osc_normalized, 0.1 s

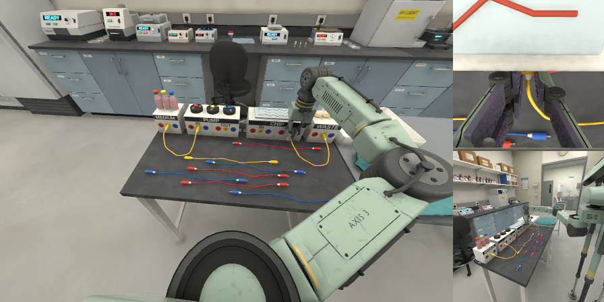R 767 -235 63, 0 0 -100, -1 -100 0, 12. Base. Head 5 47. Camera 234 7 509, 68 6 -73, 9 -100 0

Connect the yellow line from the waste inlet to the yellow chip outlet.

[0.023, -0.001, 0.000, 0.000, -0.009, 0.000, 0.99, 0.000, 0.000, 0.000, 0.000, 0.000]
